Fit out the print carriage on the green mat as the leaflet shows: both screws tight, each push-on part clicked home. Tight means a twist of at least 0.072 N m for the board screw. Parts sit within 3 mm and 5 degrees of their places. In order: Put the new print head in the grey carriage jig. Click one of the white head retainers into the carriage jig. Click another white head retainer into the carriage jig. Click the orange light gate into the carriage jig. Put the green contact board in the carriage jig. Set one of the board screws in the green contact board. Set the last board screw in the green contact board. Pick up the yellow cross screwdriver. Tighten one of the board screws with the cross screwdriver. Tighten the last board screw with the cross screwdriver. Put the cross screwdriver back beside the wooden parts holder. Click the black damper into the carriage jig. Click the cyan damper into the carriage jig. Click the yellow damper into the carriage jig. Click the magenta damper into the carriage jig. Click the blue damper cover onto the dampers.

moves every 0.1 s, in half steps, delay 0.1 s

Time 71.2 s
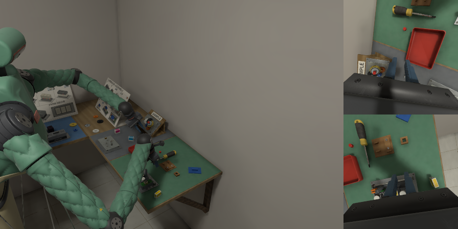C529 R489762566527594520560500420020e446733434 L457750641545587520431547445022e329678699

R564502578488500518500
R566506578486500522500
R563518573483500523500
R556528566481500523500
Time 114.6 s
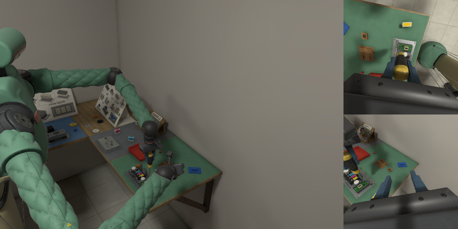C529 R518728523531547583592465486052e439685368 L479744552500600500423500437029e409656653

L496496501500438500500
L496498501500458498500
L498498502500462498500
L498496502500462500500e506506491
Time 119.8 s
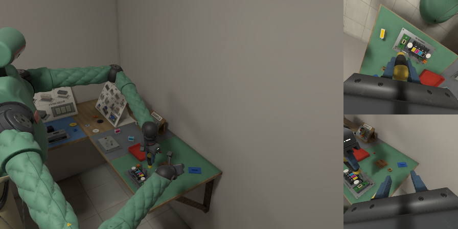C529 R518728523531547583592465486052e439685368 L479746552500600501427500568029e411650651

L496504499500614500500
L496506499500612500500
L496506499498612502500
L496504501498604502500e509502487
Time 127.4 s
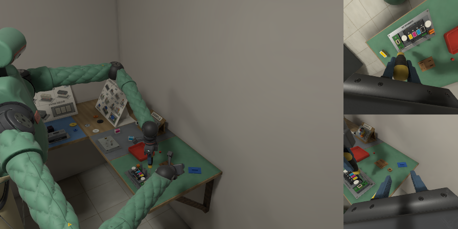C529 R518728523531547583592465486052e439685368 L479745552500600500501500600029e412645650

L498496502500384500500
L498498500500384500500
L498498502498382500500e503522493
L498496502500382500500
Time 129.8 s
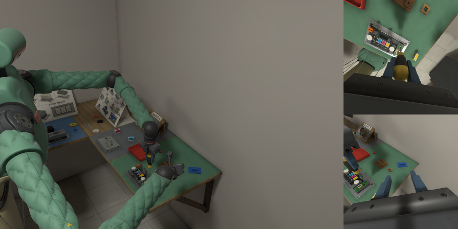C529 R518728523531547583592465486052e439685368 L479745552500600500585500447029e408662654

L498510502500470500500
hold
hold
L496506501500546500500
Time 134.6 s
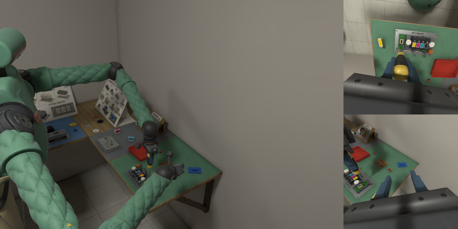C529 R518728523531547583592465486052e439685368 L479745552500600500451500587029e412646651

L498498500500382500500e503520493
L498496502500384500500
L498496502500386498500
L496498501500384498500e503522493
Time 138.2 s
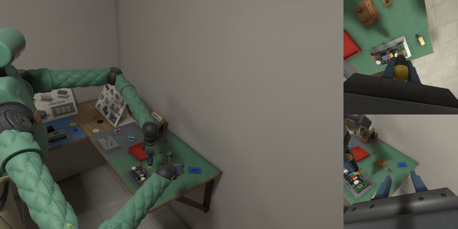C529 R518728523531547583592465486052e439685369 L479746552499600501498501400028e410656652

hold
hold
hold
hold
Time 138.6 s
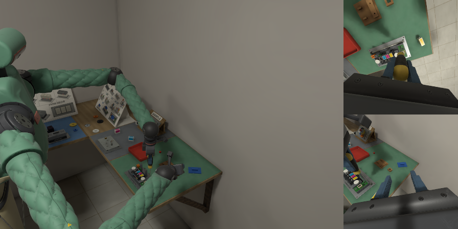C529 R518728523531547583593465486052e439685368 L479746552499600501505501400028e410655652

L496498501500516498500
L496502501500532498500
L496502499500538500500
L498502500500534500500
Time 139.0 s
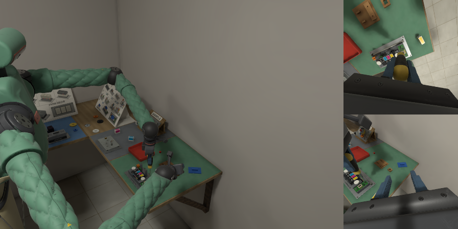C529 R518728523531547583592465486052e439685368 L479746552500600501495501400028e410655652

L498502500500520500500
L498502502500508500500
hold
hold
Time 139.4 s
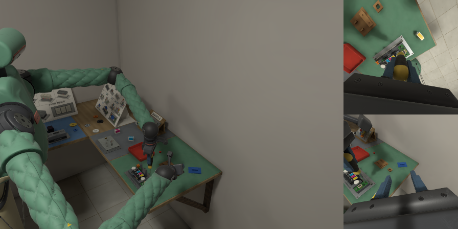C529 R518728523531547583592465486052e439685368 L479746552499600501479501402028e410654652

L496502501500516500500
L496502501500530500500
L496502499500524500500
hold
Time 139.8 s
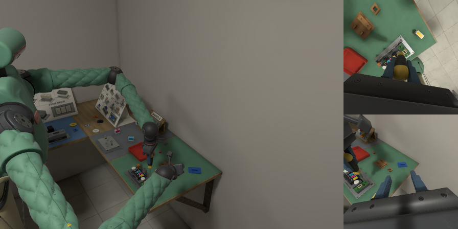C529 R518728523531547583592465486052e439685368 L479746552500600501468501405028e410654652

hold
L498502502
hold
hold
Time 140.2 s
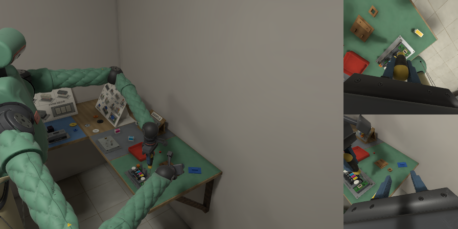C529 R518728523531547583592465486052e439685368 L479746552499600501465501406028e410654652

L496502501500544500500
L496502501500588500500
L496502499500608500500
L496502499500610502500
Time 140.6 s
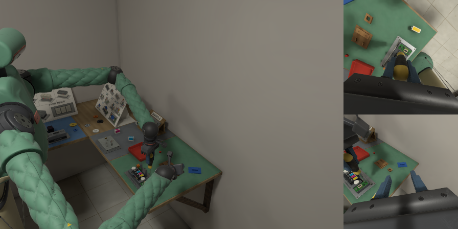C529 R518728523531547583592465486052e439685368 L479746552500600501439501420028e411653652

L498502502498612502500e508494489
L498502502498610502500
L498496502500496500500
hold
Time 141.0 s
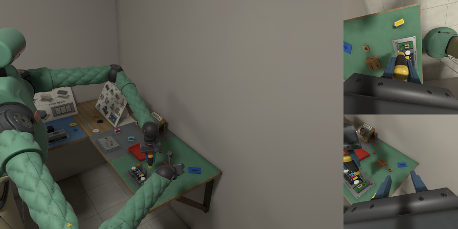C529 R518728523531547583592465486052e439685368 L479746552499600501401500487028e411650651

hold
hold
hold
L496500501500516498500
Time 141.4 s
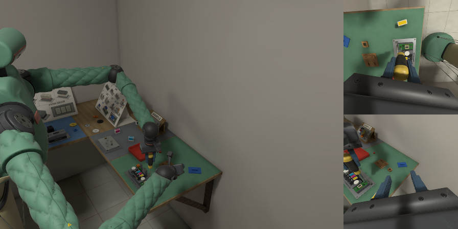C529 R518728523531547583592465486052e439685368 L479746552499600501406500465028e411651651

L496502501500532500500
L498502502500538500500
L498502502500532500500
L498502502500520500500
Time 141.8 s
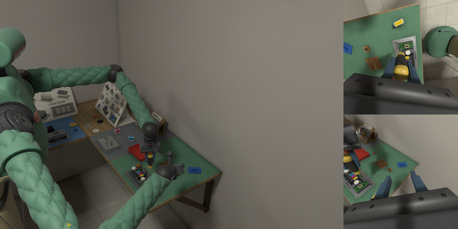C529 R518728523531547583592465486052e439685368 L479746552500600501402500482028e411651651

hold
hold
L494482499500498500500
L489466496500492500500
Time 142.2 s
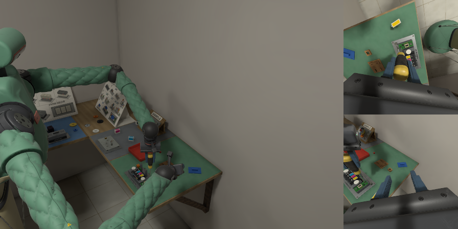C529 R518728523531547583592465486052e439685368 L479746552500600501400500490028e411650651

L482464488500480500500
L472482484500470500500
L471494482500466500500
L471498482498464500500
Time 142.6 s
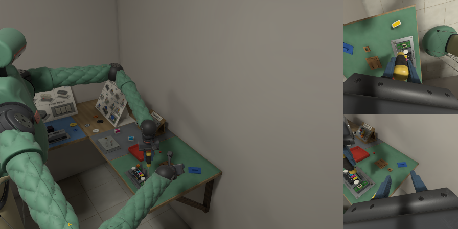C529 R518728523531547583592465486052e439685368 L476741550500600501403500478029e411648652

L471498482498462498500
L471500482500464500500
L474502485500470500500e509508487
L482506488500472500500
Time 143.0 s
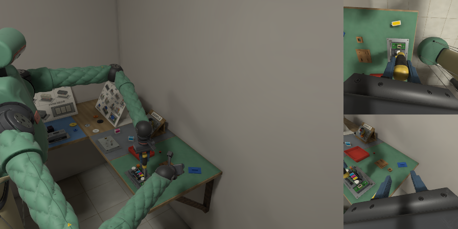C529 R518728523531547583592465486052e439685368 L471742546500600501412500453029e411650652

L489502496500446498500
L494500499500416500500
L496498501498400500500
L498498502498396498500
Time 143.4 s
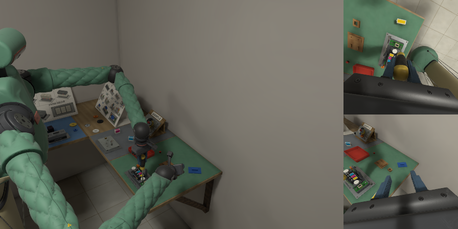C529 R518728523531547583592465486052e439685368 L469743545500600501436500423029e411652651

L498496502500394498500e501522494
L496496501500392500500
L498496500500394500500
L498498500500394500500
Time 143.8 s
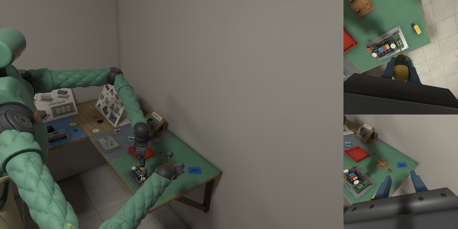C529 R518728523531547583592465486052e439685368 L469743545500600500507500400029e409656652

L498498502500394500500e499526496
L496496501500396500500
L498494502500394498500
L496498501500400500500
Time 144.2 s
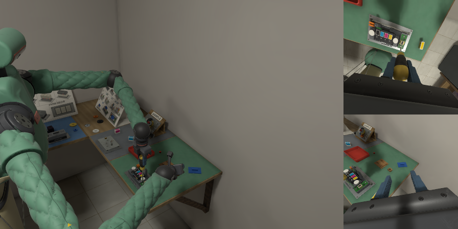C529 R518728523531547583592465486052e439685368 L469743545500600500573500432029e408661653

L496498501500436500500
L498496502500474500500
hold
hold
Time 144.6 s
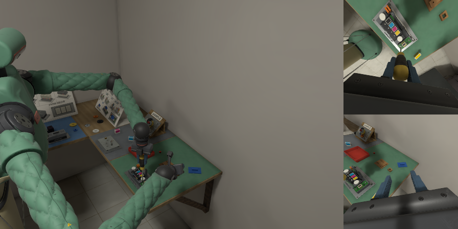C529 R518728523531547583592465486052e439685368 L469743545500600500596500474029e407665653

hold
hold
L496498501
hold
hold
L498498502
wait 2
L496500499
L496504499500502500500e508500489
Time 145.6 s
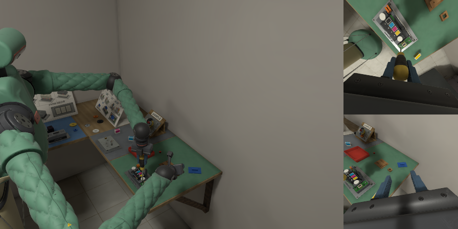C529 R518728523531547583592465486052e439685368 L469743545500600500596500474028e407665653

L498506500500516500500
L498504500500530500500
L498504500500538500500
L498504502500542498500
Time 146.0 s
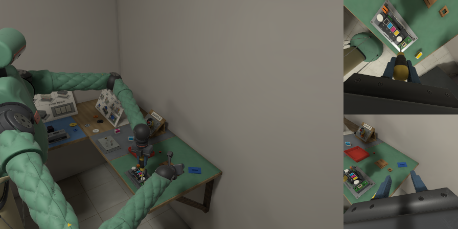C529 R518728523531547583592465486052e439685368 L469745545500600500593500463028e408664653

L496502501500564498500
L496502501500590498500
L498504502500606500500e513480488
L498504502500608500500
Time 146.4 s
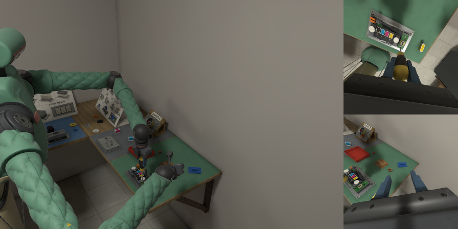C529 R518728523531547583592465486052e439685368 L469745544500600500567500426028e408662652

L498504500500608498500
L498504500500610498500
L498504500500606498500
L496504501500604498500e510484490
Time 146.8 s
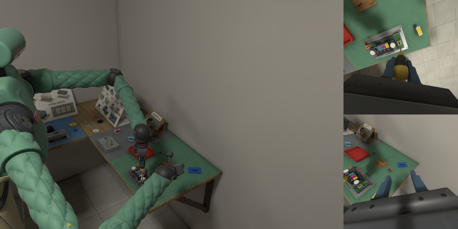C529 R518728523531547583592465486052e439685369 L469745545499600500497500400028e410657651

L496502501498578498500
L498502502498552500500
L498502500500538500500
L496502499500536498500
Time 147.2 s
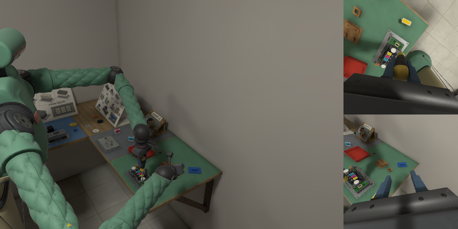C529 R518728523531547583592465486052e439685368 L469745545500600500443500418028e411653651

L496502499498536498500
L498502502498536500500
L498502502498536500500
L496502499498534498500
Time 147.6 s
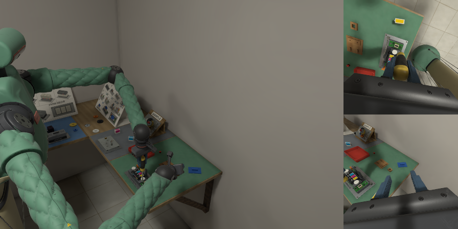C529 R518728523531547583592465486052e439685368 L469745545500600501424500436028e411652650

L496502499498536498500
L498502500500536500500
L498502500498536500500e505496493
L496502501498540500500
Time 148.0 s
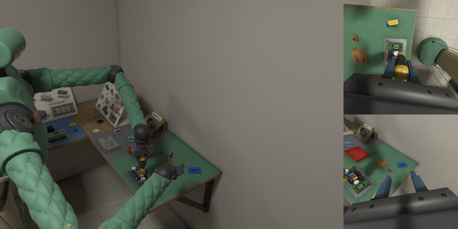C529 R518728523531547583592465486052e439685368 L469745545500600501410500457028e412651650

L496502501498564498500
L496502499500590500500
L498502500500606500500
L496502499500606500500
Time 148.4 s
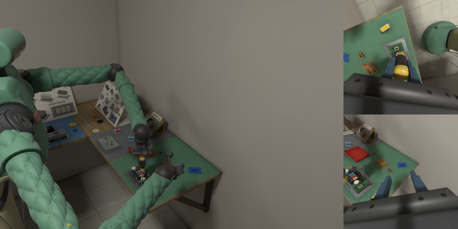C529 R518728523531547583592465486052e439685368 L469745545500600501400500501028e412648650

L496502501498606500500
L496502499500608500500e508490489
L496502499500608500500
L496502499500606500500
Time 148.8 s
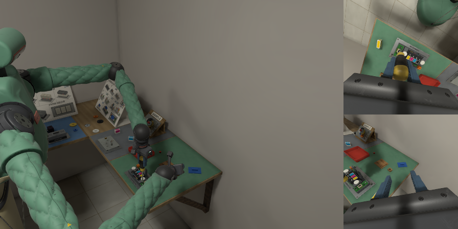C529 R518728523531547583592465486052e439685368 L469745545500600500429500570028e413645649

L496502501500610500500
L496502501500608500500
L496502501500606500500e509496487
L496502501500596500500
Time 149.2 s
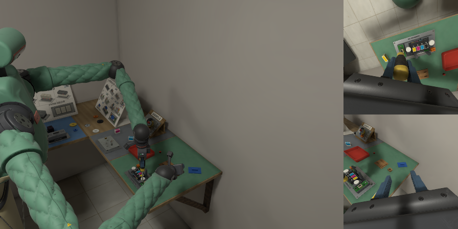C529 R518728523531547583592465486052e439685368 L469745545500600500498500600028e414643648

L496494499500550500500
L496488499500490500500
L498488500500434500500
L498492502500402500500e503510496
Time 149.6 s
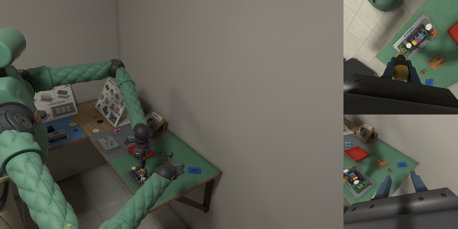C529 R518728523531547583592465486052e439685368 L469745544500600500532500595028e414641648

L496496501500386500500
L496496501500384500500
L496496501498386500500
L498496502498386498500
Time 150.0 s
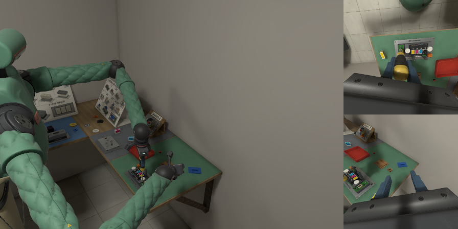C529 R518728523531547583592465486052e439686368 L469744544500600501458499591029e413642648

L498498502500386498500e503518494
L498498500500382500500
L496496499500382500500
L496498501500384500500
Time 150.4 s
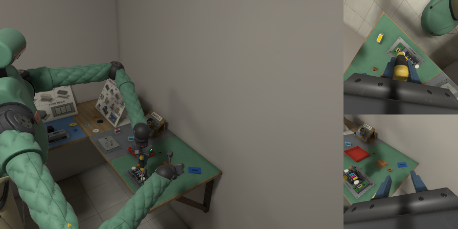C529 R518728523531547583592465486052e439685368 L469744545500600500405500530029e413645649

L496496501500386498500
L498498502500382498500e501524496
L498496502500384498500
L498496502498384500500e501520496
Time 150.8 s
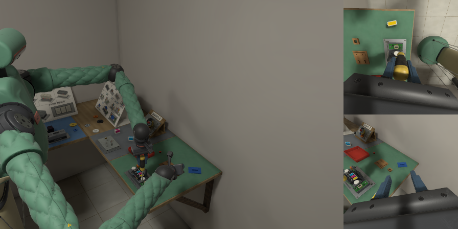C529 R518728523531547583592465486052e439685368 L469744544500600501414501449029e412649650

L496498501498386500500
L498496502500388500500
L496498501500414500500
L498496500500444498500
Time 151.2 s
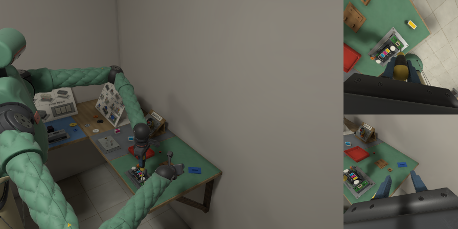C529 R518728523531547583592465486052e439685368 L469744545500600500478500402029e411653651

L496498499500460498500
L496496499500462500500
L496498501500460500500
L498496502500458500500
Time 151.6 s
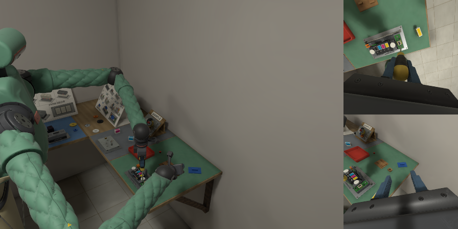C529 R518728523531547583592465486052e439685368 L469744544500600500514500401028e410655652

L498498502500434500500e504516491
L498496502500404500500
L498496500500390500500
L496498499500388500500e499532494
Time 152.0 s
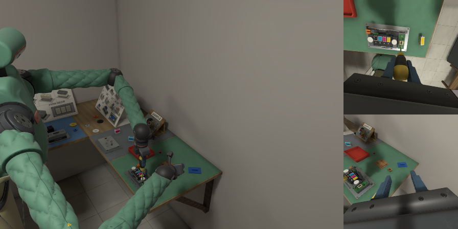C529 R518728523531547583592465486052e439685368 L469744545500600500558500418029e409658652

L496504501500412498500
L498510502500442498500
L496508501500472500500
L498504502500488500500
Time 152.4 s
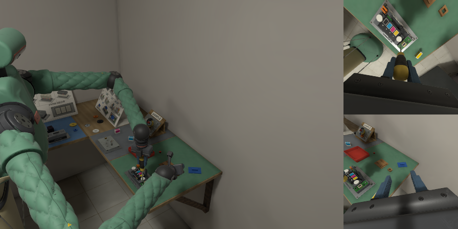C529 R518728523531547583592465486052e439685368 L469745544500600500595500469029e408663652

hold
hold
L496502501500548500500
L496502501500592500500e510484492
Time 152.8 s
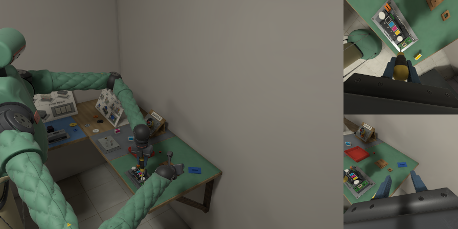C529 R518728523531547583592465486052e439685368 L469745544500600500597500474028e408663652

L496502501500612500500
L498502502500614500500
L498502502500614500500e513478488
L496502501500616500500
